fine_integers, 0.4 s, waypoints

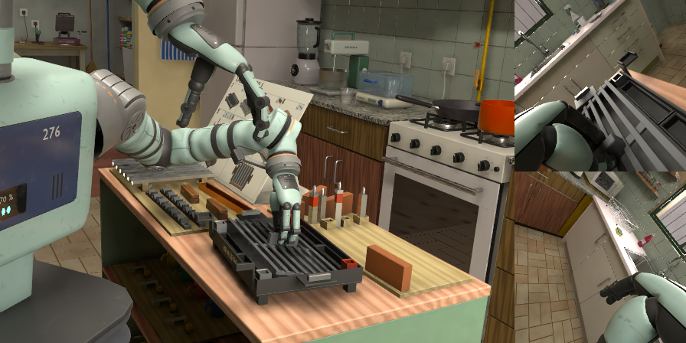R 339 55 1205, 0 0 -100, 100 0 0, 81, tips 13 -10 103, 18 89 104, 3 90 105. L 293 396 938, -6 -11 -99, -72 69 -3, 5, tips 10 -31 104, 15 -49 105, 3 -50 105. Base. Camera 644 -559 1340, -37 89 -27, 92 40 4
33946,5537,120466,-22195,-22215,54,8060,1260,-1033,10330,1784,8897,10428,338,8961,10529,29347,39617,93831,11919,-27941,1203,544,1019,-3124,10393,1529,-4889,10469,261,-4967,10536,0,0,0

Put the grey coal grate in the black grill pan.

33932,5412,120473,-22204,-22211,34,8060,1258,-1031,10331,1785,8896,10429,337,8960,10529,28876,39195,92831,12311,-29024,592,0,1306,-5787,9028,1671,-3071,9615,355,-3882,9971,-14,4,-1
